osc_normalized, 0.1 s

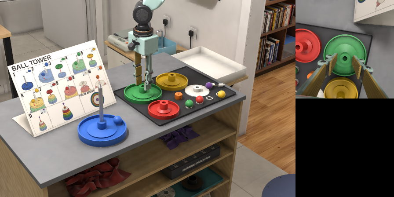R 886 -8 931, 0 0 -100, 68 -73 0, 56. Base. Camera 732 1785 1888, 6 -86 -50, -100 -8 1

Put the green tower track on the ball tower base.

[0.002, 0.004, -0.046, 0.000, 0.000, 0.000, 0.36, 0.000, 0.000, 0.000]
